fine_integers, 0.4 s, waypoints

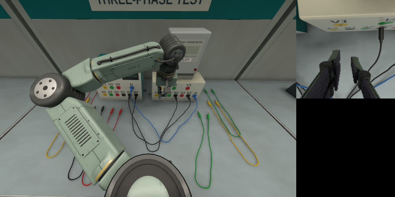R 619 -79 130, 21 -2 -98, -6 -100 0, 19. Base. Head 0 46. Camera 237 0 487, 70 0 -72, 0 -100 0
61869,-7871,12960,31126,-976,3342,1920,0,0,0,-12,8000

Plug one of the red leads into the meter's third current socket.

59428,8328,13576,31148,-1586,3230,1922,2,0,0,-17,8001
